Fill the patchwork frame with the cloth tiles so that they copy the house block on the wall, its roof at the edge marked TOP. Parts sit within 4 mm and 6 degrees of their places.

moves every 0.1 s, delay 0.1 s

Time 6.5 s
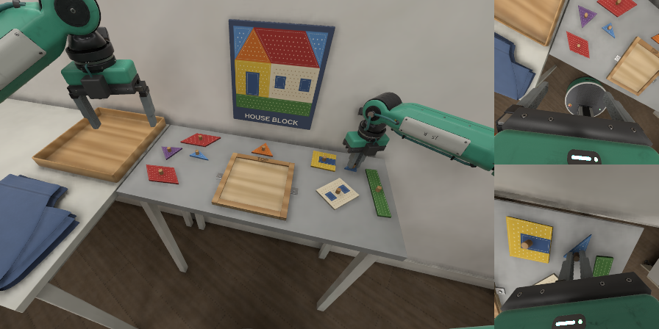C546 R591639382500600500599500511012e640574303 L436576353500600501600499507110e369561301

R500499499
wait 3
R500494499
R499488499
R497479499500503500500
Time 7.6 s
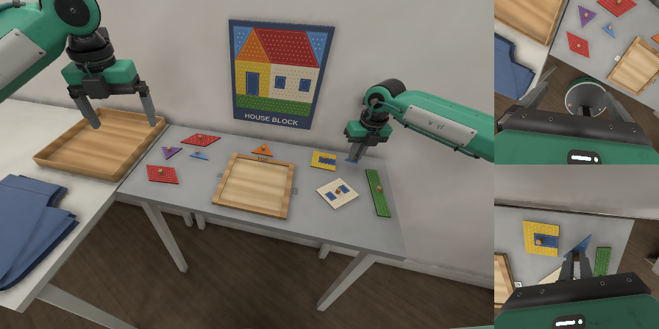C546 R586629383500600500600500492012e638571306 L436576353500600501600500507110e369561301

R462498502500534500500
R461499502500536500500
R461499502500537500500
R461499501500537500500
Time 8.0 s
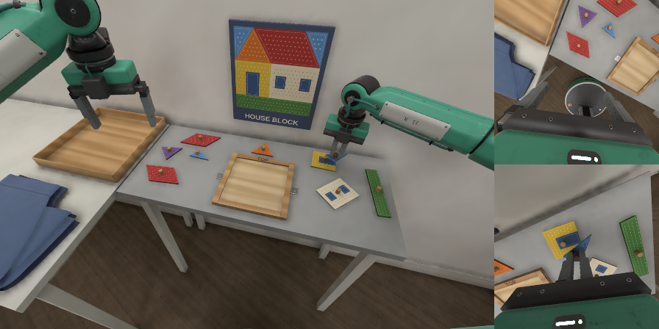C546 R569628384500600500582500443012e629572314 L436576353500600501600500507110e369561301

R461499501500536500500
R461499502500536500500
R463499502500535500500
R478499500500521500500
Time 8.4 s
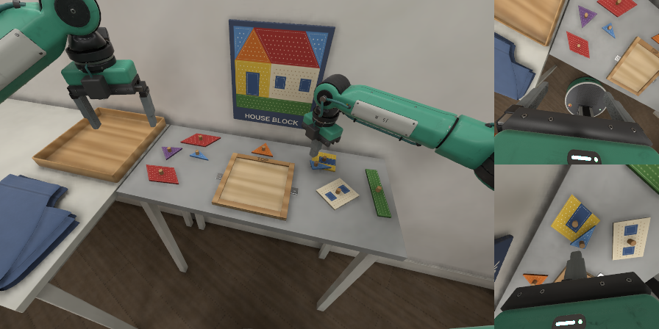C546 R552628385500600500540500408000e619574322 L436576353500600501600499507110e369561301

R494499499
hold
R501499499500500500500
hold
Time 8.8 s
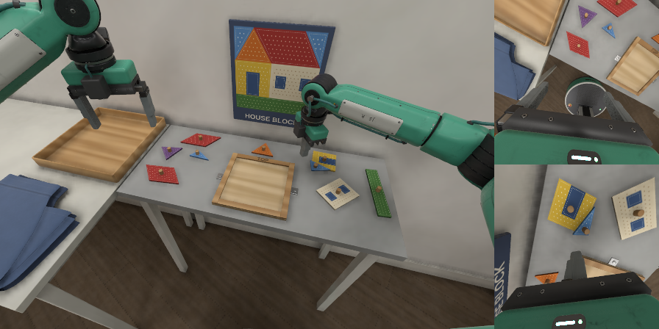C546 R548628385500600500529500404000e618574322 L436576353500600501600499507110e369561301

R499499499500500500536
R500499499
hold
hold
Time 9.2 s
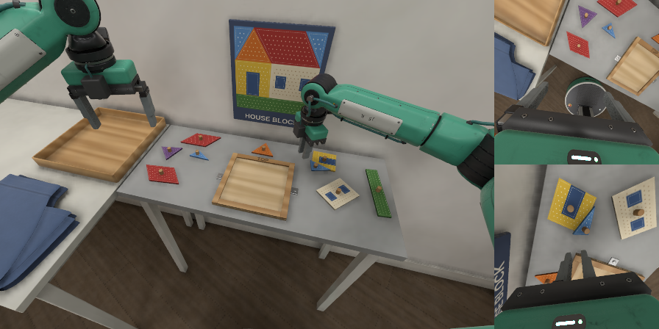C546 R548628385500600500529500404036e618574322 L436576353501600501600499507110e369561301

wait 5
R501499499
hold
hold
hold
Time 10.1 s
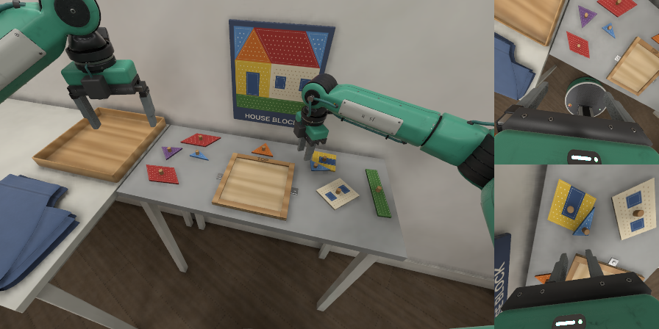C546 R548628385500600500529500404036e618574322 L436576353501600501600499507110e369561301

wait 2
R505499498
R511499497
R522500495
R529500493
